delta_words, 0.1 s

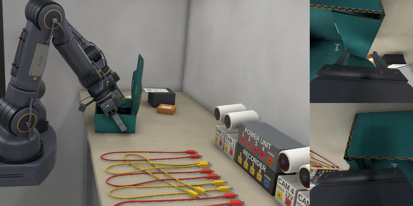R -92 442 1312, 58 81 -3, -13 13 98, 17. L -116 384 1520, 59 80 10, -13 -3 99, 71. Base. Camera 466, 2 25 97, 100 -7 0

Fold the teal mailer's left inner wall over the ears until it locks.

R right 2 down 7 near 1 tipright 2 close 2 L right 1 down 20 near 1 tipaway 3 close 14 B500500500
